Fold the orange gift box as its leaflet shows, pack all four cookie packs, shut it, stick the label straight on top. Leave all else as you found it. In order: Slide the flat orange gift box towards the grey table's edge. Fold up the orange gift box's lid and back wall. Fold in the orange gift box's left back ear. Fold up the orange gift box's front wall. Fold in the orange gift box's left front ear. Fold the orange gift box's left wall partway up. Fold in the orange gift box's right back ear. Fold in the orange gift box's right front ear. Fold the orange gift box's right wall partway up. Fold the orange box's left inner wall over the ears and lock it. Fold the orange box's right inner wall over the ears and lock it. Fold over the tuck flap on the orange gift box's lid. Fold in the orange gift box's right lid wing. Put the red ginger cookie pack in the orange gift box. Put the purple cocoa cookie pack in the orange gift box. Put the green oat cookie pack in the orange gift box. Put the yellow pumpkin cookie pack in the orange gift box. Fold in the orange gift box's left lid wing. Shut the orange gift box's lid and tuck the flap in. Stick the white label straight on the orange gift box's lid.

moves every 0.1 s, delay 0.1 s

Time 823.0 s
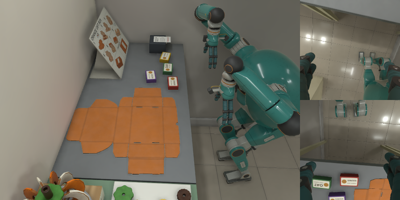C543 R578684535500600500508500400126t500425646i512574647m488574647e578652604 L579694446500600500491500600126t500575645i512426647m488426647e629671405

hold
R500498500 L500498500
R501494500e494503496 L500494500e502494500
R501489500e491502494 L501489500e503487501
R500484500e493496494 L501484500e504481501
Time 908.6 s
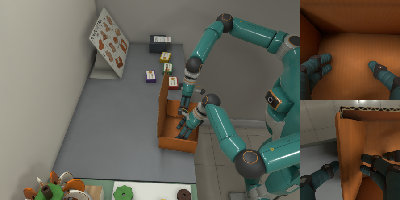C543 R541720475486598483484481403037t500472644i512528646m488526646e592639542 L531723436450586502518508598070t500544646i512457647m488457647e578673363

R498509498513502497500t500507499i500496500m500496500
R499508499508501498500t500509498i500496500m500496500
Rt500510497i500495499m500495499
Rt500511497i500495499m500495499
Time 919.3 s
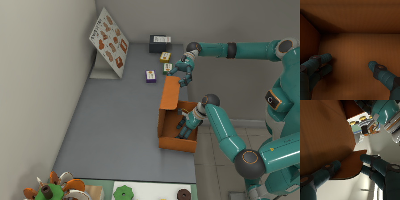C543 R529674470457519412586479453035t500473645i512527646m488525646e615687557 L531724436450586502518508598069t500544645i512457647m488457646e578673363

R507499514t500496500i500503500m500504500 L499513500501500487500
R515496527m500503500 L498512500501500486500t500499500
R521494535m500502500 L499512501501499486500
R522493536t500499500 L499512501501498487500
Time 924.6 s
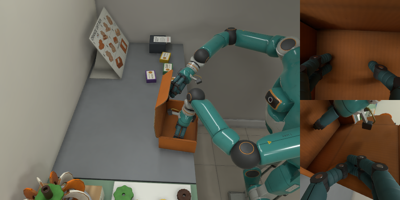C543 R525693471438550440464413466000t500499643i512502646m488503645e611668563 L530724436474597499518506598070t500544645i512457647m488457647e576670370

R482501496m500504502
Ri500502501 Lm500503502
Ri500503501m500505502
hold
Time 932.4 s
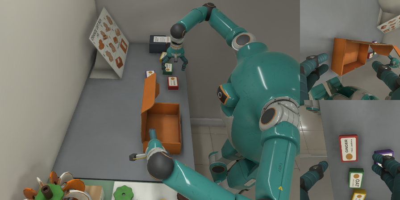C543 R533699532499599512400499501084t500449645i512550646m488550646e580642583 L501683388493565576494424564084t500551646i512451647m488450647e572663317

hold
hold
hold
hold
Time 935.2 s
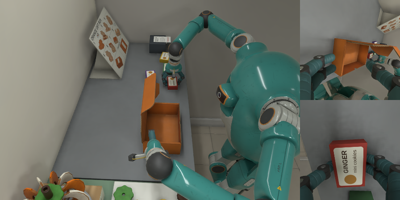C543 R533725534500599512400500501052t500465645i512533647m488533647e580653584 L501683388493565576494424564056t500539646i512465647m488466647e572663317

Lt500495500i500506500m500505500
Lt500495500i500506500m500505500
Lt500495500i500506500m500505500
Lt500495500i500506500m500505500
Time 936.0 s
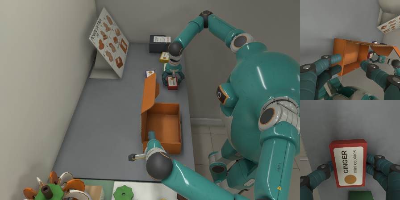C543 R533725534500599512400500501052t500465645i512533647m488533647e580653584 L501683388493565576494424564033t500528646i512477647m488477647e572663317

Lt500495500i500506500m500505500
Lt500495500i500506500m500505500
Lt500495500i500506500m500505500
Lt500495500i500506500m500505500
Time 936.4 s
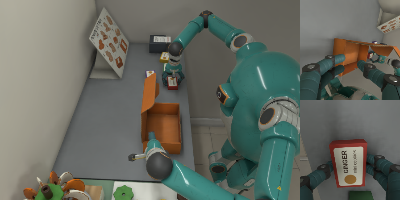C543 R533725534500599512400500501052t500465645i512533647m488533647e580653584 L501683388493565576494424564021t500522646i512484647m488483647e572663317

Lt500495500i500506500m500505500
Lt500495500i500506500m500505500
Lt500495500i500506500m500505500
Lt500495500i500506499m500505500
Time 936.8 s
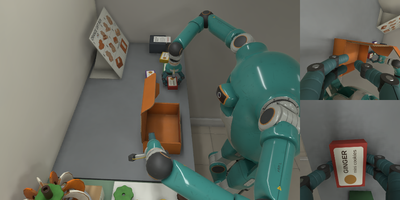C543 R533725534500599512400500501052t500465645i512533647m488533647e580653584 L501683388493565576494424564010t500516646i512490647m488488647e572663317

Lt500495500m500505500
Lt500495500m500505500
Lt500495500i500501500
Lt500497500m500501500
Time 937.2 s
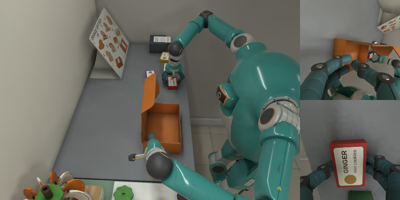C543 R533725534500599512400500501052t500465645i512533647m488533647e580653584 L501683388493565576494424564000t500510646i512496646m488494647e572663317

Lt500497498i500503499m500503498
Lt500493497i500506498m500506498
Lt500490495i500508496m500509496
Lt500493497i500505498m500506498
R500497500 Lt500499500i500501500m500501500
R500481500
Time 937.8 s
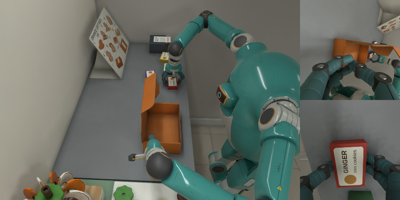C543 R533725534500599512400500501052t500465645i512533647m488533647e580653584 L501683388493565576494424564000t500505644i512498646m488498646e572663317

R500463500
R500451498500499500500 Li500501499
R500449495500496500500
R499462485500488500500
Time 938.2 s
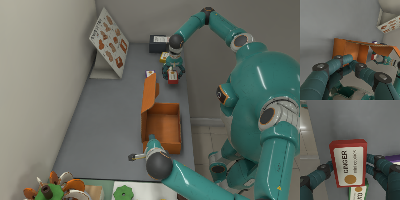C543 R533711534500599512400500501052t500465645i512533647m488533647e581647584 L501683388493565576494424564000t500506645i512497647m488497646e572663317

R498479474500480500500e480498490
R497491465501473500500e471505486
R497497461501469500500
R498500460500468499500
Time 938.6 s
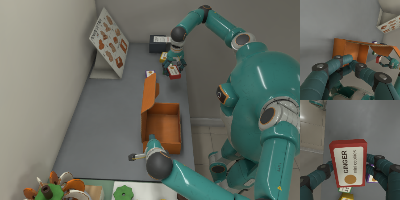C543 R532700524496599512403500474052t500465645i512533647m488533647e573645580 L501683388493565576494424564000t500506645i512497646m488497646e572663317

R498500459500468500500
R498500459500467500500
R497500459499467500500
R497500457499469500500
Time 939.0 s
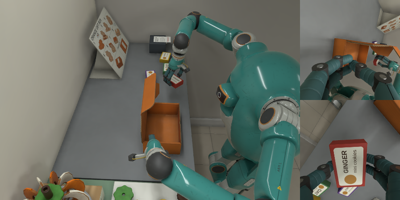C543 R531700506492599510427500431052t500465645i512533647m488533647e559650571 L501683388493565576493424565000t500506645i512497646m488497646e572663317

R498500455500471500500
R498500450500472500500
R497500446500474500500
R497500443499477500500e471491453
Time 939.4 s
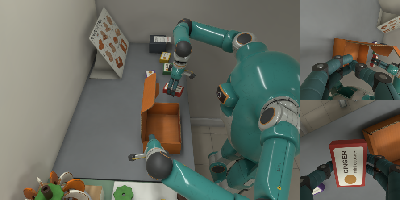C543 R529700487489599505464501407052t500465645i512533647m488533647e545653556 L501683388493565576494424565000t500506645i512497646m488497646e572663317

R495500442499481501500e475485451
R491501442500487501500e478492447
R488502442499494500500
R486504442499498500500
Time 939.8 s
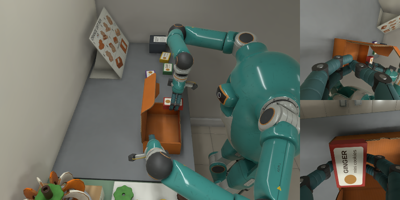C543 R527700462488599502492501400052t500465645i512533647m488533647e534650534 L501683388493565576494424565000t500506645i512497646m488497646e572663317

R485506444
R486514454
R488526467
R490541483
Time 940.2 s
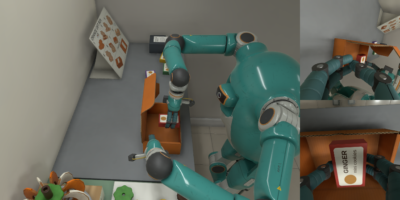C543 R520704438488599501495501400052t500465645i512533647m488533647e530652511 L501683388493565576494424565000t500506645i512497646m488497646e572663317

R492550495
R496540501
R499523501
R500509500
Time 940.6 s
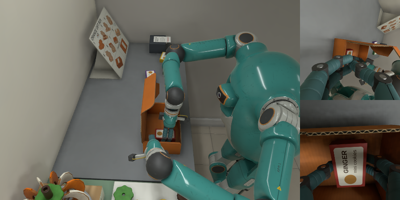C543 R517722434488599501494500400052t500465645i512533647m488533647e530662507 L501683388493565576493424565000t500506645i512497646m488497646e572664317

hold
hold
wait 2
R500500501
hold
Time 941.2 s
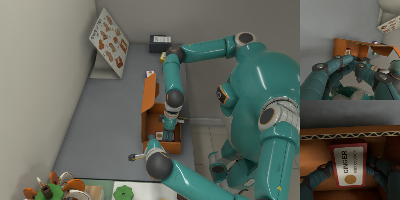C543 R517724434487599501494500400052t500465645i512533647m488533647e531663507 L501683388493565576494424564000t500506645i512497646m488497646e572663317

hold
R500499500
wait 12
Rt500506499i500495499m500495499
Rt500501500i500499500m500499500
Rt500499500i500501500m500501500
Rt500498500i500503500m500503500
Rt500497500i500504500m500504500
Rt500493500i500508500m500508500
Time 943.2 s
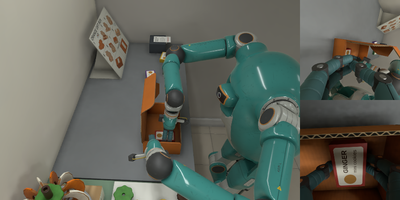C543 R517724434487599501494500400056t500462646i512535647m488535647e531663507 L501683388493565576494424564000t500506645i512497646m488497646e572663317

Rt500486500i500514500m500514500
Rt500488500
hold
Rt500498500
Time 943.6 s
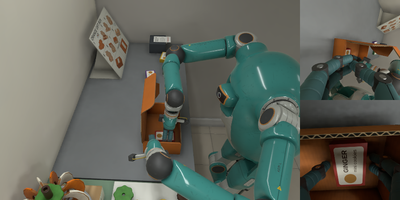C543 R517724434487599501494500400078t500451646i512547647m488547647e531663507 L501683388493565576494424564000t500506645i512497646m488497646e572663317

hold
hold
R500495500
R501484500
R503470500e498480500
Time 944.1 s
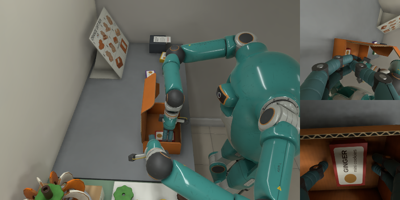C543 R517723434488599501494500400084t500449646i512550647m488550647e531663507 L501683388493565576493424564000t500506645i512497646m488497646e572664317

R505455500
R507452509
R510466524
R512481540
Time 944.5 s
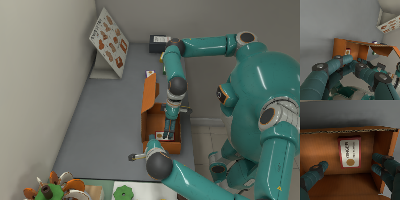C543 R519706435487599500494500400084t500449646i512550647m488550647e530653509 L501683388493565576494424564000t500506645i512497646m488497646e572663317

R514490550
R514495555
R513497556501502499500
R511498556501505499500
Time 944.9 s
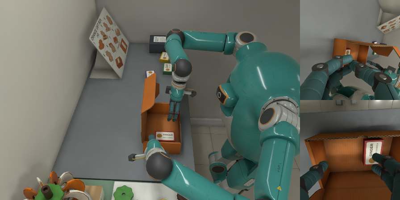C543 R525700455487599500494499400084t500449646i512550647m488550647e532651529 L501683388493565576493424564000t500506645i512497646m488497646e572664317

R507499557500509500500e524495554
R503500558500513500500e529493554
R499500557501517499500
R493501555501520499500
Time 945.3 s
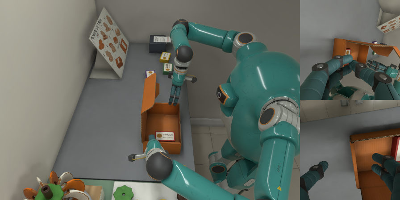C543 R529700480487599502482499402084t500449646i512550647m488550647e543649553 L501683388493565576494424564000t500506645i512497646m488497646e572664317

R486501554500524499500
R481502552500528500500
R477502551500530500500
R475501551501532500500
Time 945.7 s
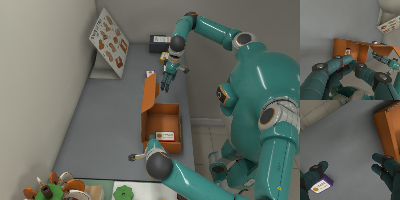C543 R524700504490599506449500414084t500449646i512550647m488550647e557648569 L501683388493565576494424564000t500506645i512497646m488497646e572663317

R474501551501532500500
R474502551500532500500
R475502551500532500500
R475502551501532500500
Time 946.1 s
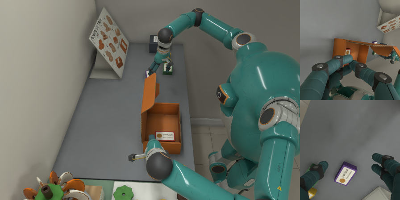C543 R513701526494599510415500448084t500449646i512550647m488550647e566646576 L501683388493565576493424564000t500506645i512497646m488497646e572663317

R475502550501531500500e504497502
R479501541500525500500
R489500520500512501500
hold
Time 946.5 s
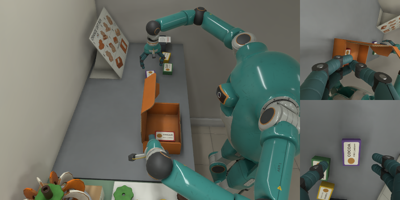C543 R503701547499599512401501490084t500449646i512550647m488550647e568645577 L501683388492565576494424564000t500506645i512497646m488497646e572663317

R501500499
hold
hold
hold
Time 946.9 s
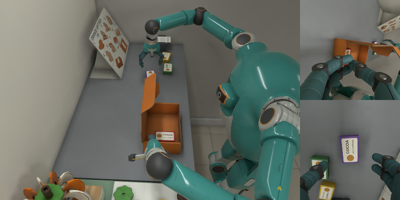C543 R503702548499599512400500492084t500449646i512550647m488550647e568646577 L501683388493565576494424564000t500506645i512497646m488497646e572663317

R498518503t500507500i500495500m500495500
R497535505
R498541505m500495500
R498536504t500502500i500496500m500496500
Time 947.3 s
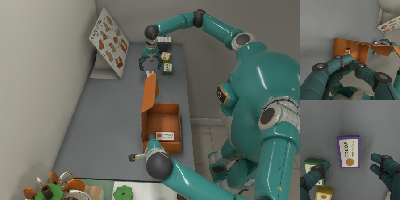C543 R502711550499599512400500492074t500455646i512546647m488546647e568649578 L501683388493565576493424564000t500506645i512497646m488497646e572663317

R499533502
R500527501
R500516500i500497500m500497500
Rt500504500i500495500m500495500
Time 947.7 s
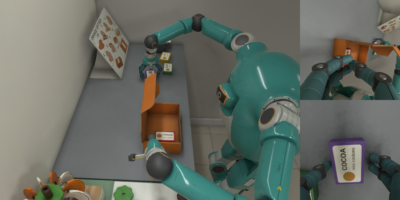C543 R502724551499599512400500492071t500455646i512543647m488543647e568655577 L501683388493565576493424564000t500506645i512497646m488497646e572663317

Rt500501500i500499500m500499500
Ri500501500m500501500
hold
Rt500499500
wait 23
Rt500506500i500494500m500494500
Rt500512500i500488500m500488500
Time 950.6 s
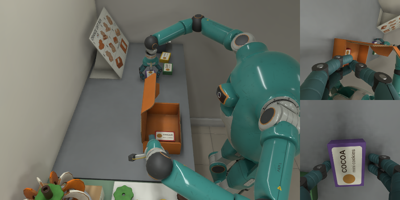C543 R502725550499599512400500492069t500456646i512542647m488542647e568655577 L501683388493565576494424564000t500506645i512497646m488497646e572663317

Ri500488500m500488500
Rt500502500i500498500m500498500
Rt500505498i500497499m500497499
Rt500510498i500494499m500494499
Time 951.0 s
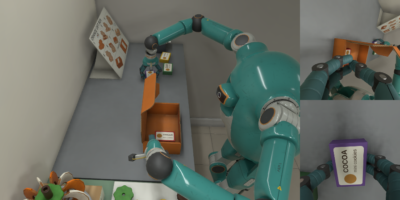C543 R502725550499599512400500492054t500463646i512535647m488535647e568655577 L501683388493565576494424564000t500506645i512497646m488497646e572663317

Rt500512498i500492499m500492499
Rt500512498i500491499m500491499
Ri500490499m500490499
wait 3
R500495500
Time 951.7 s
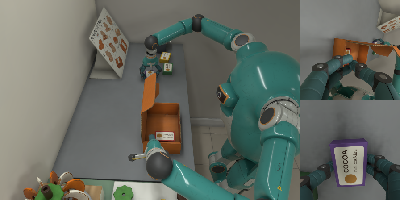C543 R502725550499599512400500492052t500465645i512534647m488534647e568655577 L501683388493565576494424564000t500506645i512497646m488497646e572663317

R500480501
R499464500e501482501
R500452499e500477500
R503451494500497500500
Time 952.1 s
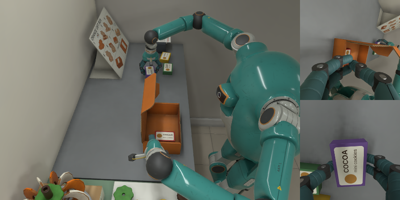C543 R502714551499599512400500492052t500465645i512534647m488534647e568652578 L501683388493565576493424564000t500506645i512497646m488497646e572663317

R509462482500489500500
R516477469501481499500
R522490457501474499500
R524497450500470500500
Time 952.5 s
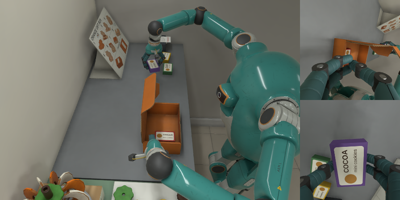C543 R507700541497599512404500472052t500465645i512534647m488534647e569645578 L501683388493565576494424564000t500506645i512497646m488497646e572663317

R525500448499469500500
R526500447500469500500
R526500448500469500500e482502487
R525500448500469499500e479502484
